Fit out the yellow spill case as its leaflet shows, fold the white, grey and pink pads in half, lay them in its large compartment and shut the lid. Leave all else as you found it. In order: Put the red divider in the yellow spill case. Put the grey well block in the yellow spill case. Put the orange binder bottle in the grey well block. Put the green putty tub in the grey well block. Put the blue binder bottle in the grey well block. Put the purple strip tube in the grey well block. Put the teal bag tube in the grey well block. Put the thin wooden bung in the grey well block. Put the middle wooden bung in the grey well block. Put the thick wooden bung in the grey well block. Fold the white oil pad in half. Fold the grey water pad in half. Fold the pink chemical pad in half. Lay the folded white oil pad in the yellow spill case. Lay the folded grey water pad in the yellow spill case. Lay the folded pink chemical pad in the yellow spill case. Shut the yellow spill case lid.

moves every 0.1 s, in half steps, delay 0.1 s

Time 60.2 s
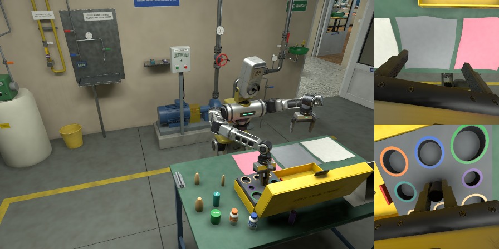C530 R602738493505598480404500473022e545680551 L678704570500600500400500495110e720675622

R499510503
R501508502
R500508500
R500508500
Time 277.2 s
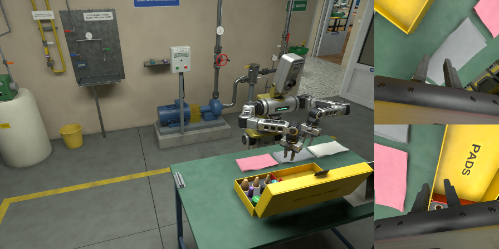C530 R650726533507599507566501425030e590684574 L691726568492599493434500575030e758681606

hold
hold
hold
R517502511500502500500 L519502506500502500500
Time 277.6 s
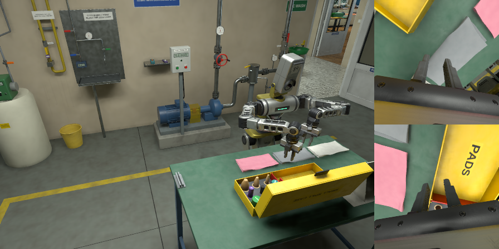C530 R649726533508599507566500425030e590684573 L690726568492599493434500575030e758681606

R535506522500506500500 L539506513500506500500
R553510535501508502500 L562510521501508502500
R566512541503510501500 L573512524503510501500
R571514546503512501500 L581514526503512501500
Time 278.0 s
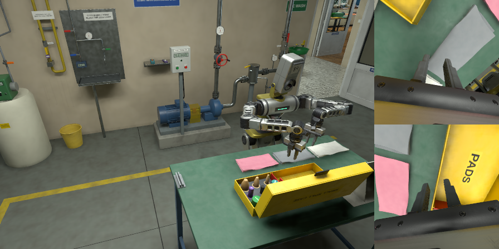C530 R657728538507599507563501422030e592684572 L700728572491599494437499578030e765683610

R571514546503512501503 L581514526503512501503
R571512546503512501500 L581514526503512501500
R571512546503510501500 L581512526503512501500
R571512546502510499500 L581512526503510501500
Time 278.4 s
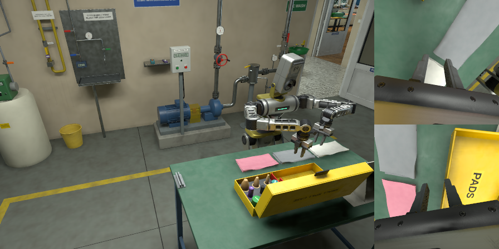C530 R673731548507599509555503417033e601685570 L717731577490599496445498583033e778687621

R571514546500512500500 L581514526503510501500
R571514546501512502500 L579514527503512501500
R572514545503512501500e558494498 L581512526503512501500
R572512545503510501500 L581514526503512501500
